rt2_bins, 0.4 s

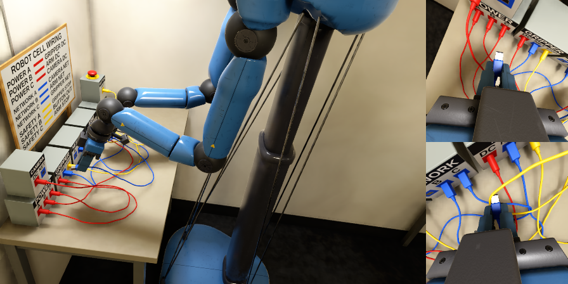R 523 -132 910, 38 -13 -92, -30 -95 1, 15. L 513 161 996, 39 12 -91, 30 -95 0, 15. Base. Camera 161 927 1711, -5 -81 -58, -99 -5 15

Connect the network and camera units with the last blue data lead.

0 147 196 119 129 128 175 255 155 154 133 129 128 80 254 128 128 128
